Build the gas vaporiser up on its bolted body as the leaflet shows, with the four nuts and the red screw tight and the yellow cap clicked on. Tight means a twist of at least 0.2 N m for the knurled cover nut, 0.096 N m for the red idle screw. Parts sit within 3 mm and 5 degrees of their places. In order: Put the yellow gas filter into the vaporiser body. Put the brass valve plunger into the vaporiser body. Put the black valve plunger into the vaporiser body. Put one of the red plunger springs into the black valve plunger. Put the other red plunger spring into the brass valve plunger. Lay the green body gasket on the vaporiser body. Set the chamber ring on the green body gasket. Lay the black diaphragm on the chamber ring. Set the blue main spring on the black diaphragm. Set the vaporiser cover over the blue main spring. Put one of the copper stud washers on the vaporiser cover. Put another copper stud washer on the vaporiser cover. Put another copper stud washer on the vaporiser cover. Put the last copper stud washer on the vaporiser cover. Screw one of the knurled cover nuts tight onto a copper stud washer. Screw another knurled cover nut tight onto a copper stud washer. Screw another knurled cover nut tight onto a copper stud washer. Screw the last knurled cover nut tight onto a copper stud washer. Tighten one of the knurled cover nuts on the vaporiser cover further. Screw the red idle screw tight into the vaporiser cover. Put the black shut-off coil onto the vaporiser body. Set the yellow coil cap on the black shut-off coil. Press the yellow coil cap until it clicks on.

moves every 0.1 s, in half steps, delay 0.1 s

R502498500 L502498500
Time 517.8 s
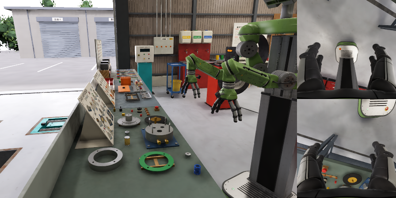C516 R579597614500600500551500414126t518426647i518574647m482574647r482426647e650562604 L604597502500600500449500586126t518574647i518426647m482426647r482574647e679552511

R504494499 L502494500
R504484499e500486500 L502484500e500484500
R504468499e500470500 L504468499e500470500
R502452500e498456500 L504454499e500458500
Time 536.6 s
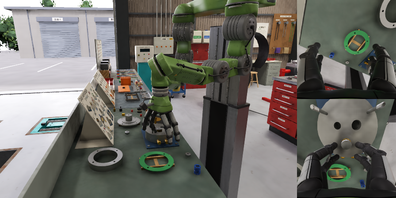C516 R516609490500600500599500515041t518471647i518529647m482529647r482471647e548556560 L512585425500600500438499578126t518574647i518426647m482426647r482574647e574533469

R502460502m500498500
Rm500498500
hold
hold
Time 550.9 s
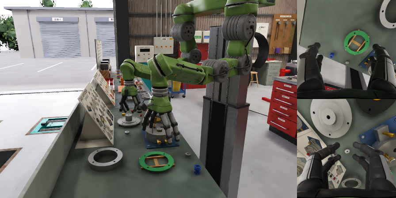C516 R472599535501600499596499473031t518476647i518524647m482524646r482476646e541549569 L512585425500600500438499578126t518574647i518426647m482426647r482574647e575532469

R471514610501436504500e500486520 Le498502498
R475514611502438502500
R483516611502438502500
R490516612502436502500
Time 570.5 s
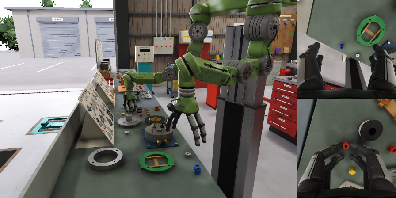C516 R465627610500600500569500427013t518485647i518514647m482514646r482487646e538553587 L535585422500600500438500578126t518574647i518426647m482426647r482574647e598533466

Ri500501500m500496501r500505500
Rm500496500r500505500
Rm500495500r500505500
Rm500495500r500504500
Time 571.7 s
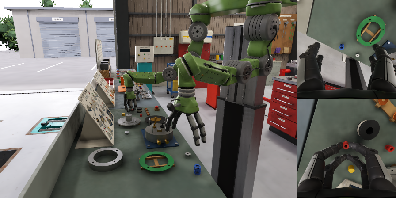C516 R466624609500600500569500428010t518486646i518512646m482506646r482495646e539553586 L535585422500600500438500578126t518574647i518426647m482426647r482574647e598533466

R546460422500456500500
R556468403500446500500
R557470399500444498500
R558470401500444498500
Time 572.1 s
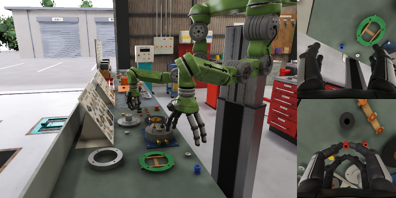C516 R475616594499600500588501452010t518486646i518512646m482506646r482495646e550555580 L535585422500600500438500578126t518574647i518426647m482426647r482574647e598533466

R556472401498444498500
R551472400498442498500
R543472398500442498500
R531470392500444498500
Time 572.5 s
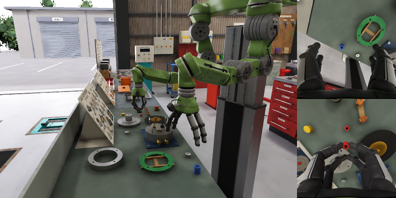C516 R485611573499600500599501490010t518486646i518512646m482506646r482495646e562555574 L535585422500600500438500578126t518574647i518426647m482426647r482574647e598533466

R521472390498444498500
R519472388498444498500
R521472390498444498500
R529472390498444498500
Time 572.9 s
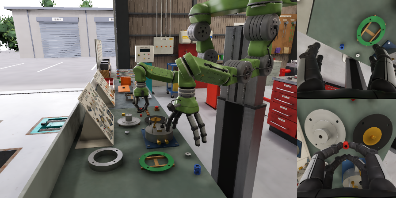C516 R490604548500600500594500534010t518486646i518512646m482506646r482495646e564552569 L535585422500600500438500578126t518574647i518426647m482426647r482574647e598533466

R535474391498442498500
R544474395500442500500
R553474400498444500500
R563474406498444498500
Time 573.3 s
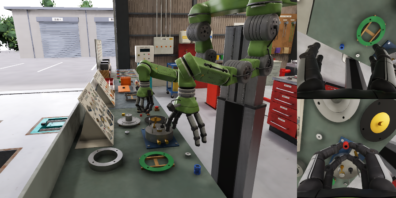C516 R497599529500600501577500564010t518486646i518512646m482506646r482495646e564550566 L535585422500600500438500578126t518574647i518426647m482426647r482574647e598533466

R573474414498444498500
R583474426500444498500
R589480437500444498500
R584504453498444498500e528488509 Le498502498
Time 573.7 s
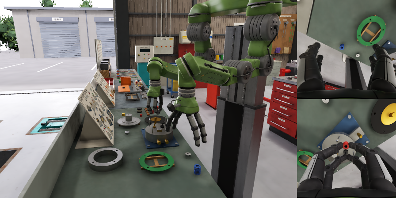C516 R512594512500600501546499589010t518486646i518512646m482506646r482495646e567548563 L535585421500600500438500578126t518574647i518426647m482426647r482574647e598533466

R569534468498448498500
R540552484498460498500
R515554495498474500500
R502534500
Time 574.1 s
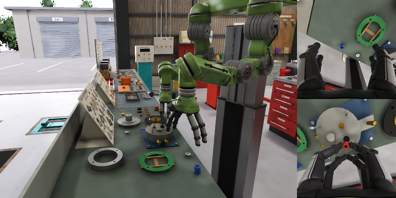C516 R524601506500600500515500599010t518486646i518512646m482506646r482495646e572548565 L535585421500600500438499578126t518574647i518426647m482426647r482574647e598534466

hold
hold
R503498504500500500500
hold
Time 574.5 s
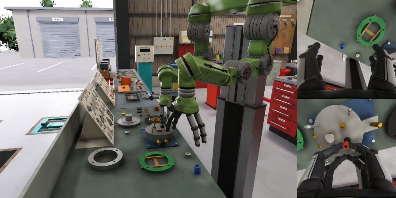C516 R524604506500600500512500599010t518486646i518512646m482506646r482495646e573549565 L535585421500600500438500578126t518574647i518426647m482426647r482574647e598534466

hold
R500500502
hold
R498500502
